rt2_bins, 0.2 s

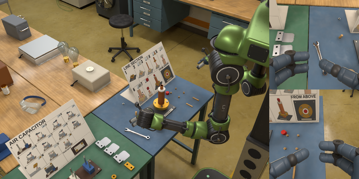R 473 -318 1082, 64 6 -77, 9 -100 0, 16, tips 0 -17 129, 12 16 131, -12 15 130. L 469 321 1081, 64 -5 -77, -8 -100 0, 16, tips 0 17 129, 12 -16 131, -12 -16 130. Base. Camera -233 1056 2200, 52 -54 -66, -74 -67 -4

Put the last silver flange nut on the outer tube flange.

0 127 128 128 128 128 128 223 128 128 128 128 128 128 128 128 128 127 128 129 128 128 128 224 128 128 128 128 128 128 128 128 128 132 128 128
